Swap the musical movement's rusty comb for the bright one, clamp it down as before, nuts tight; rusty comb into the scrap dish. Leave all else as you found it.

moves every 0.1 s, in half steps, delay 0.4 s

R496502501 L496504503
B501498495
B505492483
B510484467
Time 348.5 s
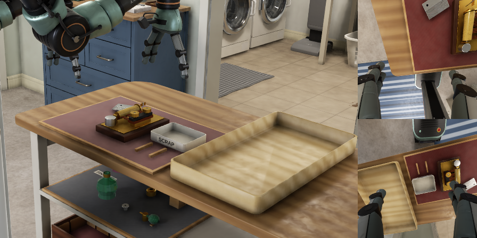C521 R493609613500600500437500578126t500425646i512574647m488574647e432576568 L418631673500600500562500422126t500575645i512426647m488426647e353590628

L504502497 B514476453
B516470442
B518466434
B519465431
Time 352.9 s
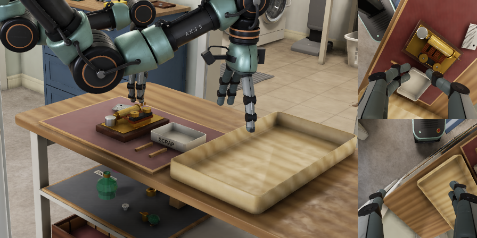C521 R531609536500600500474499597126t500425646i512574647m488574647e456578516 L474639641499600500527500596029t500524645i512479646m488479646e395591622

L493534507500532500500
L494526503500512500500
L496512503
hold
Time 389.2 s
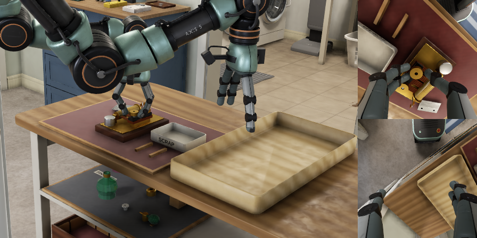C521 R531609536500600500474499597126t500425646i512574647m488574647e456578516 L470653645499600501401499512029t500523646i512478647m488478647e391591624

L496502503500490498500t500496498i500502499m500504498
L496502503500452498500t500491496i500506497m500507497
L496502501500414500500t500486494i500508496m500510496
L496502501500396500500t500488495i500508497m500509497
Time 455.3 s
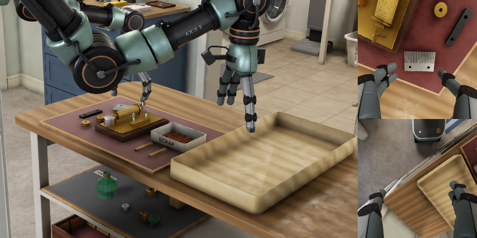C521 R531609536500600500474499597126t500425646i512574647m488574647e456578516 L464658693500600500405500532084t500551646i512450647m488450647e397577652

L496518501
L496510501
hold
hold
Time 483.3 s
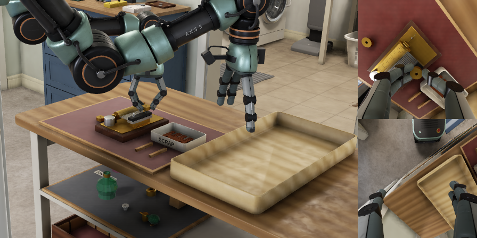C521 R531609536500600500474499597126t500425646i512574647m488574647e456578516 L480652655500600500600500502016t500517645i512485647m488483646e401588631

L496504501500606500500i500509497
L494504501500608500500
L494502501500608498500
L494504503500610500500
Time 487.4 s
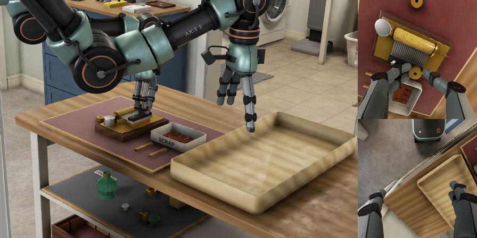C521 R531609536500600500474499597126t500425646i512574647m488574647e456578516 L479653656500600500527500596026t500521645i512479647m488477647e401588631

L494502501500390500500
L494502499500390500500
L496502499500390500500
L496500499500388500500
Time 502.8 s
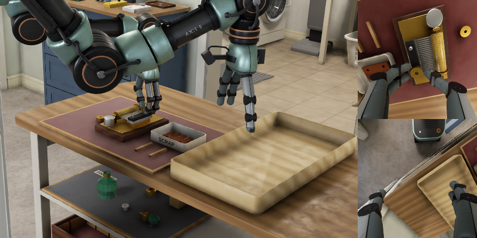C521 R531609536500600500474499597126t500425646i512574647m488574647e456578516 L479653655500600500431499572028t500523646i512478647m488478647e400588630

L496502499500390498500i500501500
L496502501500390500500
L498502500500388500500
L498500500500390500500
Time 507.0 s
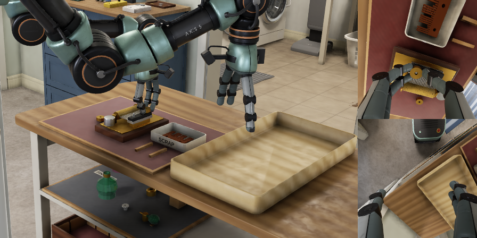C521 R531609536500600500474499597126t500425646i512574647m488574647e456578516 L479653654499600501438500422017t500517645i512483646m488484647e401588630

L496502503498612500500
L496502503500610500500
L496502503500610500500
L498502500500610500500
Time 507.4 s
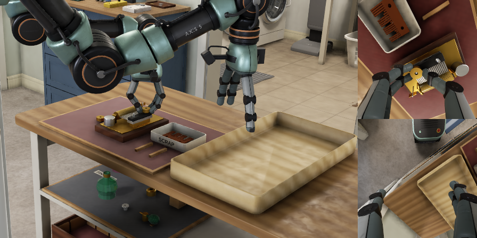C521 R531609536500600500474499597126t500425646i512574647m488574647e456578516 L479653654499600501402500482017t500517646i512483646m488484647e400588630

L498502502498612500500
L498502502498608500500
L498502500500610500500
L498502500500610500500
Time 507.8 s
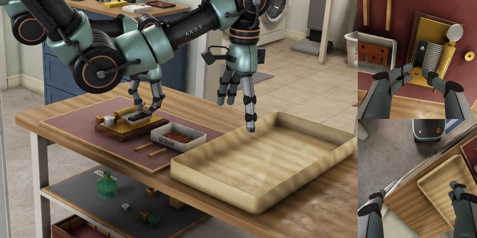C521 R531609536500600500474499597126t500425646i512574647m488574647e456578516 L479654655500600501421499561017t500517646i512483646m488484647e400588630

L498502500500610500500
L498502500500612500500
L498502500500610500500
L498502500498604500500
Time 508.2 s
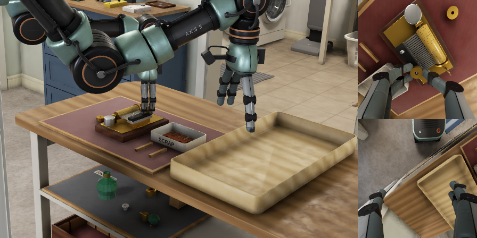C521 R531609536500600500474499597126t500425646i512574647m488574647e456578516 L479654655500600500502500600017t500518646i512483646m488484647e401588630

L496502501498564500500
L496502503500524498500
hold
hold
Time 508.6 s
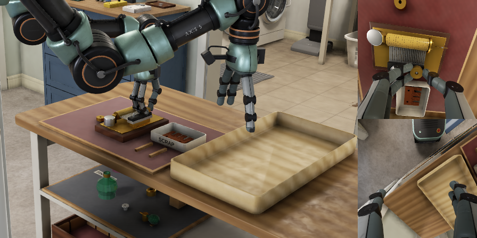C521 R531609536500600500474499597126t500425646i512574647m488574647e456578516 L480654655499600501568500573017t500518646i512483646m488484647e401588630

L496500503500498500500t500491496i500506498m500505498
L496498503500490500500t500497499i500502500m500502500
L496498503500452500500t500501500i500499500m500499500
L496498503500412500500t500502500i500498500m500498500
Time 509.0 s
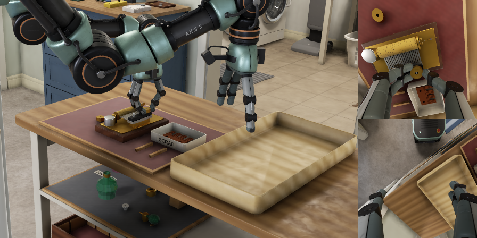C521 R531609536500600500474499597126t500425646i512574647m488574647e456578516 L480654655500600500587500550017t500518646i512483646m488484647e401588630

L494498503500394500500t500503500i500497500m500497500
L494500503500390500500t500504500i500496500m500496500
L493502503500392500500
L494502501500390500500i500499500
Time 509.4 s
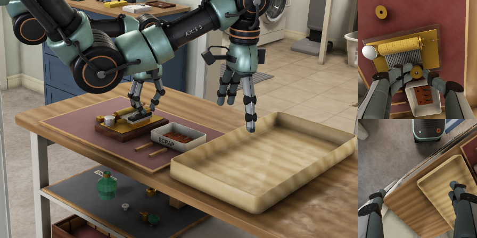C521 R531609536500600500474499597126t500425646i512574647m488574647e456578516 L480653655500600500578500563019t500518646i512482647m488483647e401588630

L494502501500390500500
L494502501500390500500
L494502501502390500500
L494502501502390500500
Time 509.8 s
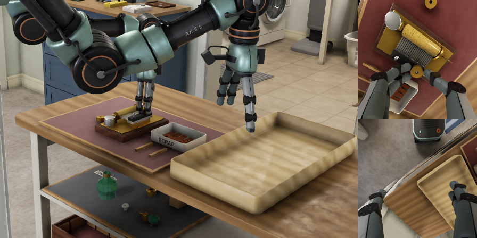C521 R531609536500600500474499597126t500425646i512574647m488574647e456578516 L479653655499600500499500600027t500523646i512478647m488479647e401588630

L494502499500392498500
L494502501500390498500
L496502501500392500500
L498500500500392500500
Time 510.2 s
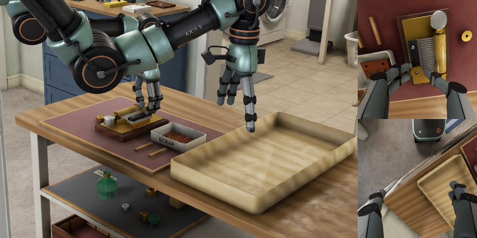C521 R531609536500600500474499597126t500425646i512574647m488574647e456578516 L479653655499600500432499574028t500523646i512478647m488478647e401588630

L498500500500390498500
L496502501500390498500
L496502501500392500500
L498502500500392500500
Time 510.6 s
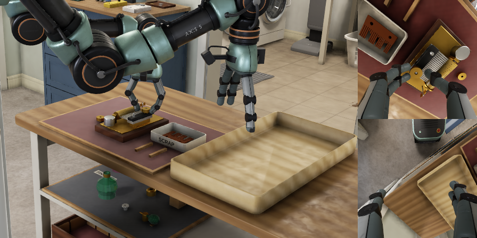C521 R531609536500600500474499597126t500425646i512574647m488574647e456578516 L479653654499600500400499501028t500523646i512478647m488478647e400588630

L498502500500390500500
L498502500500390500500
L498500502500390500500
L496500503502398500500
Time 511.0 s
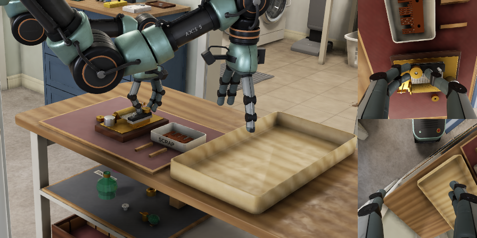C521 R531609536500600500474499597126t500425646i512574647m488574647e456578516 L479653654500600500439500421028t500523646i512478647m488478647e401588630

L496502503502436500500
hold
hold
hold
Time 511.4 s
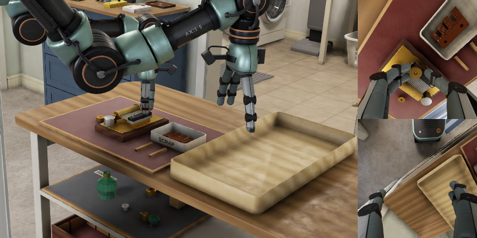C521 R531609536500600500474499597126t500425646i512574647m488574647e456578516 L479653654499600500517500401028t500523646i512478647m488478647e401588630

Lt500494500i500506500m500506500
L494504503
Lt500494500i500506500m500506500
Lt500494499i500501499m500501499
Lt500495498i500504498m500504498
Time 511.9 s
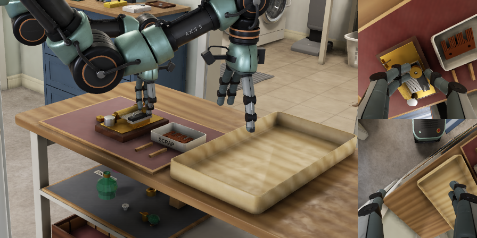C521 R531609536500600500474499597126t500425646i512574647m488574647e456578516 L479653654499600501534501406028t500523646i512478647m488478647e401588629

L496502501500508500500t500492496i500507497m500507497
L496502501498546500500t500489495i500510496m500511496
L494502501498586500500i500510497m500510497
L494500503500604498500
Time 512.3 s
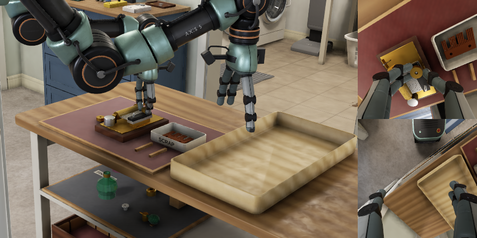C521 R531609536500600500474499597126t500425646i512574647m488574647e456578516 L479653654499600501534501406019t500518646i512482647m488482647e401588629

L494500503500608498500
L494502503500608500500
L494502503500608500500
L494500503500608500500
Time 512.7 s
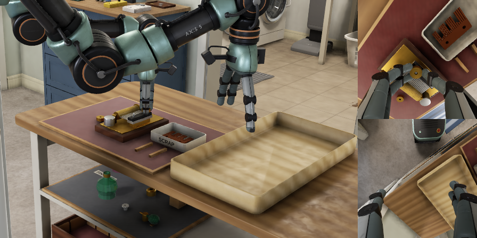C521 R531609536500600500474500597126t500425646i512574647m488574647e456578516 L479653654499600500490500400017t500517645i512483646m488483647e401588629

L496500503498610500500
L496502503498608500500
L496502503500608500500
L496500503500610500500
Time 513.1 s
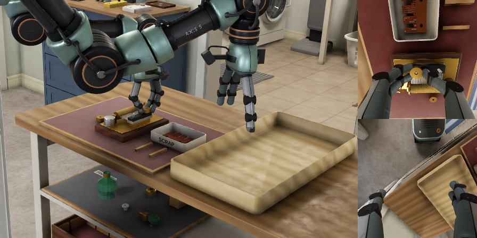C521 R531609536500600500474499597126t500425646i512574647m488574647e456578516 L479653654500600501421500439017t500517645i512483646m488483647e400588630

L496500503500610500500
L496502503500610500500
L496502503500608500500
L496500503500608500500
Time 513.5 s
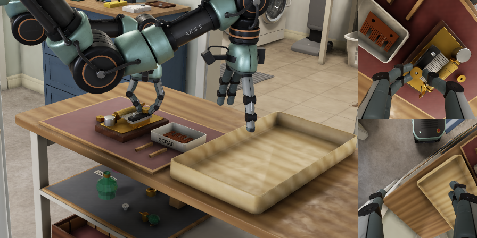C521 R531609536500600500474499597126t500425646i512574647m488574647e456578516 L479653655500600500401500516017t500517645i512483646m488484647e400588630

L498502502500608500500
L498502502500610500500
L498500500500608500500
L498502500500608500500
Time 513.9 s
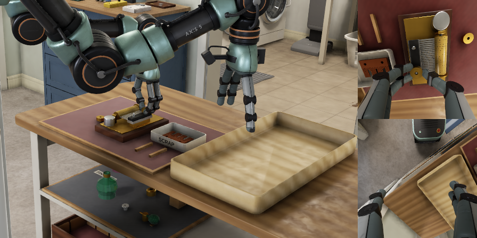C521 R531609536500600500474499597126t500425646i512574647m488574647e456578516 L479653655500600500453500589017t500517645i512483646m488484647e400588630

L498502500500608500500
L498500500500608500500
L496502501500600500500
L496502503500564500500m500506498
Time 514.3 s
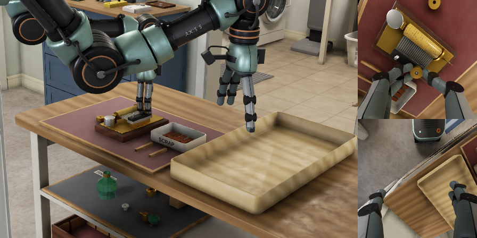C521 R531609536500600500474500597126t500425646i512574647m488574647e456578516 L479654655500600500524500597017t500518645i512483646m488484647e401588630

L495502505500522500500
hold
Li500512496m500504499
Lt500492497i500509497m500503499
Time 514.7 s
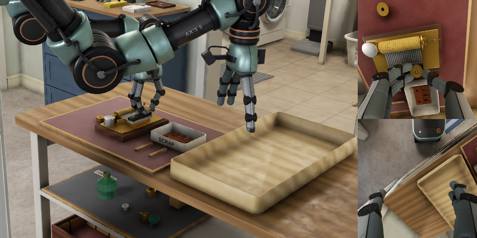C521 R531609536500600500474499597126t500425646i512574647m488574647e456578516 L480654654500600500583500555016t500517645i512482647m488486646e401588630

Lt500497499i500503499m500501499
Lt500501500i500499500m500499500
Lt500502500i500498500m500498500
Lt500503500i500497500m500497500
Lt500504500i500496500m500496500
Li500497500
Li500499500
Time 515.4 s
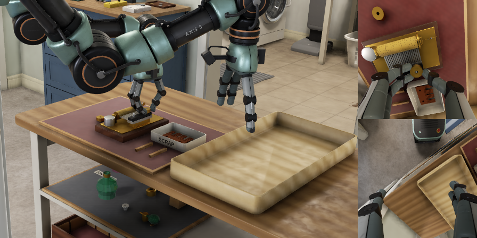C521 R531609536500600500474499597126t500425646i512574647m488574647e456578516 L480654654500600500586500551019t500518645i512480647m488485646e401588630

L496500501500500500500
hold
Lm500499500
Lm500498500
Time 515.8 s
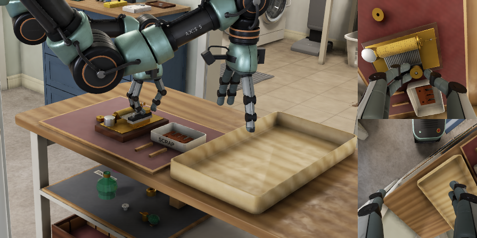C521 R531609536500600500474499597126t500425646i512574647m488574647e456578516 L480654655500600500586500551027t500523645i512477647m488481646e401588630

Li500501500
L496498503t500503500i500498500m500495500
L494482503
L493464503500496500500t500503500
L483464505500472500500
L471472510500442500500
L460488516500418500500
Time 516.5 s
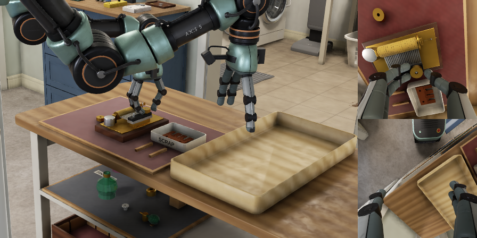C521 R531609536500600500474499597126t500425646i512574647m488574647e456578516 L480653654500600500586500551028t500523645i512477647m488478646e401588630

L455496519500402500500
L453502519500398500500
L451502520500396498500
L453502519500396498500
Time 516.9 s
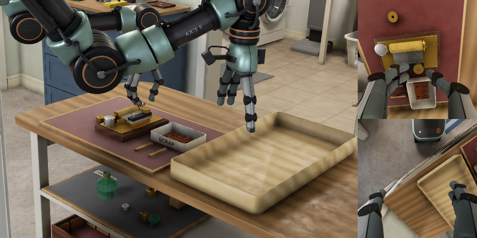C521 R531609536500600500474499597126t500425646i512574647m488574647e456578516 L476645656500600500568500574034t500526645i512475647m488475646e395588634

L453502519500398500500
L451502518500396500500
L452502517500398500500
L451502520500396500500
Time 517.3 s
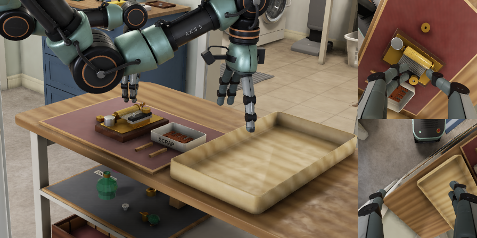C521 R531609536500600500474499597126t500425646i512574647m488574647e456578516 L468645659500600500507500600034t500526645i512475647m488475646e387587638

L451502520500396500500
L451504520500394498500
L453508519500398498500
L459528518500412500500
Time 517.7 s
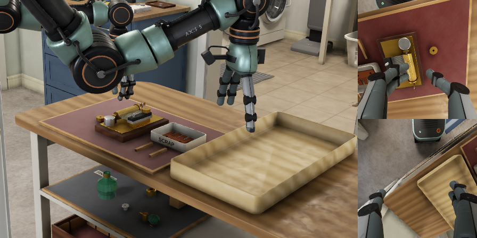C521 R531609536500600500474499597126t500425646i512574647m488574647e456578516 L458645662500600500436499576034t500526645i512475647m488475646e378584644

L464552515500426500500
L477556509500456500500
L488548502500482500500
L496530501
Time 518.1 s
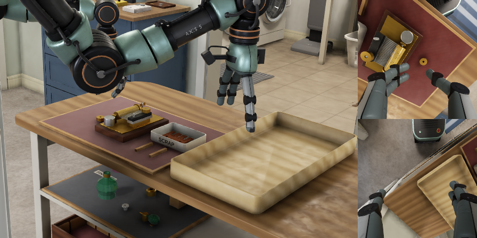C521 R531609536500600500474499597126t500425646i512574647m488574647e456578516 L447646666500600500400500502034t500526645i512475647m488475646e366578650

L498514502
hold
hold
hold
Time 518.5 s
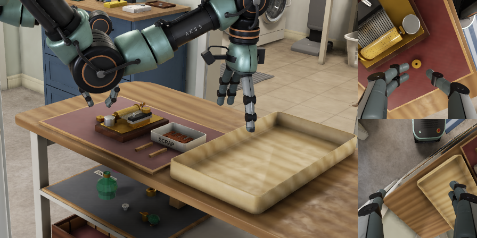C521 R531609536500600500474499597126t500425646i512574647m488574647e456578516 L444657667499600500404499474034t500526645i512475647m488475646e367580647

hold
L496516501
L496532501
L498536498
L498532500
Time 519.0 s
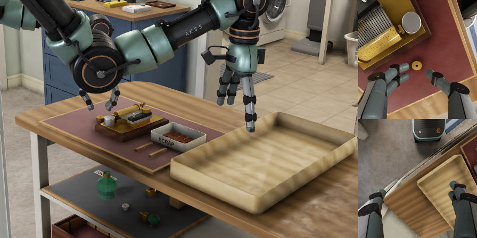C521 R531609536500600500474500597126t500425646i512574647m488574647e456578516 L444658667500600500403500474034t500526645i512475647m488475646e367580646

L496526501
L496520503
L496512503
hold
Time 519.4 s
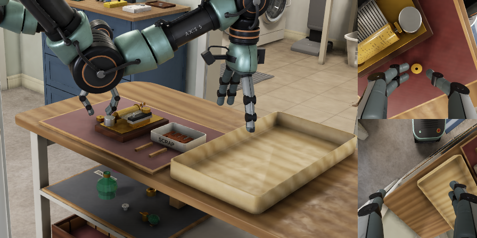C521 R531609536500600500474499597126t500425646i512574647m488574647e456578516 L444663667500600500403500474034t500526645i512475647m488475646e369582644

hold
Lt500495500i500505500m500505500
hold
Lt500495500i500506500
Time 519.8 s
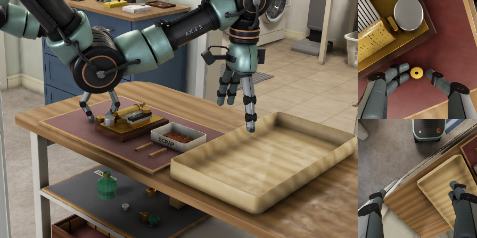C521 R531609536500600500474499597126t500425646i512574647m488574647e456578516 L444666667500600500403500474034t500526645i512475647m488475646e370584642

Lt500495500i500506499m500505500
Lt500495500i500506499m500505500
Lt500495500i500506499m500505500
Lt500499500i500505500m500501500
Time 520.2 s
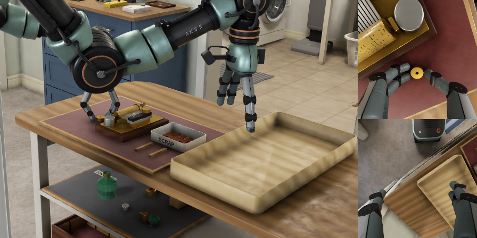C521 R531609536500600500474499597126t500425646i512574647m488574647e456578516 L444666667500600500403500474026t500522645i512477647m488479646e370584642

Lt500497499i500502500m500503499
Lt500491496i500506498m500507497
Lt500484494i500510496m500512496
Lt500483493i500511496m500512496
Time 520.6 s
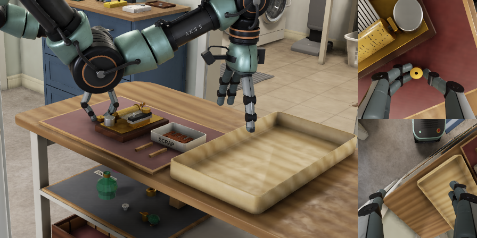C521 R531609536500600500474499597126t500425646i512574647m488574647e456578516 L444666667500600500403500474020t500519646i512482647m488482647e370584642

Li500512496m500512496
Lm500513496
hold
hold
